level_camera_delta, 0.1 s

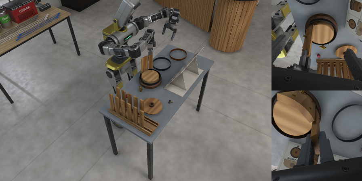R 61 1228 1608, 0 100 3, 5 -3 100, 11. L 216 1117 1692, -29 94 -19, 54 0 -84, 110. Base. Camera 1499, -4 73 69, 100 6 0

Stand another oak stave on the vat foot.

R497510500500500500489 L500500500500500500500 B500500500
